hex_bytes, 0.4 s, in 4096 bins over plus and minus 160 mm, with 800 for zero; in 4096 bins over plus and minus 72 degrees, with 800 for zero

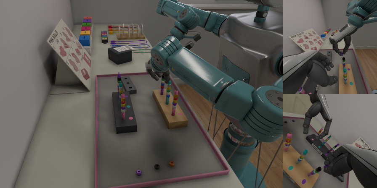R 97 376 809, 0 100 0, -96 0 -29, 3, tips 15 37 124, 24 54 126, 7 56 125. L 87 362 683, 37 87 34, 67 0 -75, 28, tips 15 -26 124, 24 -68 125, 6 -68 125. Base. Camera 547, 1 54 84, 100 -3 0

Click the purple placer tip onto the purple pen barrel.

8337A67FE809802809FFF800800800800800800800800800800800800800800800B57800800800800800800800800800800800800
